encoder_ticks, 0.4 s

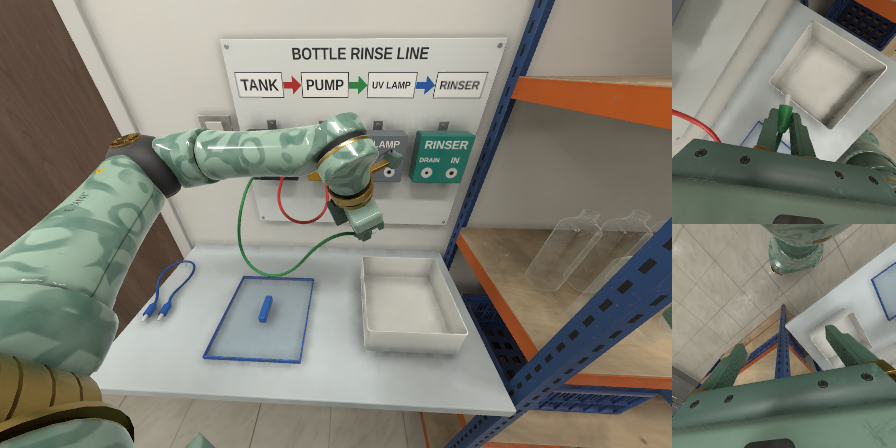R joints 138 42 -82 115 -96 135 -147, 310 -161 1273, 0 0 -100, 0 100 0, 110. L joints 109 45 -87 119 -137 107 -2, 501 174 1117, 46 0 -89, -59 -75 -31, 17. Torso joints 336. Base. Head 29 34. Camera 146 42 1390, 72 40 -57, 48 -88 0
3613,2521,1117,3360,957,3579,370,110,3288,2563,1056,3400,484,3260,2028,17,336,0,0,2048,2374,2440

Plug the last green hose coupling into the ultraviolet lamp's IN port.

3613,2521,1119,3361,958,3579,372,110,3288,2564,1056,3402,484,3261,2029,0,336,9,-6,2048,2372,2440
